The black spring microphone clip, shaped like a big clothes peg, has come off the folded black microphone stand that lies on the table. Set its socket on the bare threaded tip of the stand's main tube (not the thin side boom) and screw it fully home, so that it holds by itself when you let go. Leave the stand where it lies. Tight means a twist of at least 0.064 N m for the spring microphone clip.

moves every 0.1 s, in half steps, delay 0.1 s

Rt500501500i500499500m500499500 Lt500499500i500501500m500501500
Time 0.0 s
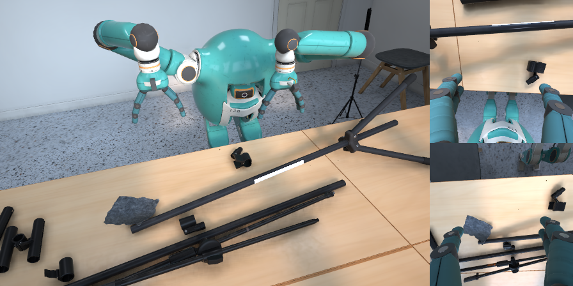C535 R452612446500600499597500525126t500425646i512574647m488574647e407564504 L552626468500600500404500474126t500575645i512426647m488426647e619581497

Rt500509500i500491500m500491500 L498500499500498500500t500491500i500509500m500509500
Rt500512500i500488500m500488500 L496502500500494500500t500488500i500512500m500512500
Rt500511500i500489500m500489500 L490504501500482500500t500489500i500511500m500511500
Rt500508499i500490499m500490499 L482506503500470500500t500491500i500511500m500511500
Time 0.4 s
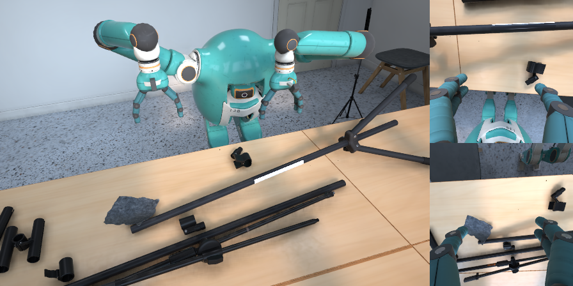C535 R452612446500600499597500525112t500435646i512564647m488564647e407564504 L552626468500600500405500470113t500566646i512436647m488436647e619581497

Rt500507500i500489500m500489500 L476508505500458500500t500493500i500511500m500511500
Rt500506500i500489500m500489500 L471510506500448500500t500494500i500511500m500511500
Rt500506500i500488500m500488500 L466512506500444500500t500494500i500511500m500511500
Rt500507500i500489500m500489500 L467512504498444499500t500494500i500511500m500511500
